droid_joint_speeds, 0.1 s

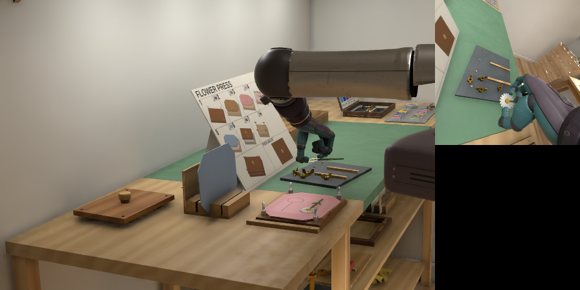R joints -25 91 -76 75 52 55 67, 604 -226 68, 4 -3 -100, -18 -98 2, 18, tips 17 23 107, 17 69 107, 6 44 66, -10 41 60, -22 41 54. Torso joints 790. Base. Camera -477 1111 505, 72 -66 -22, -68 -73 -4

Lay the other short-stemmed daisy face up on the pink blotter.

[-0.05, -0.01, -0.03, -0.16, -0.09, 0.85, 1.05, 0.85, 0.000, 0.000, 0.000, 0.000, 0.000, 0.000, 0.000, 0.000, 0.000, 0.000, 0.000, 0.000, 0.000, 0.000, 0.000, 0.000, 0.000, 0.000, 0.00]
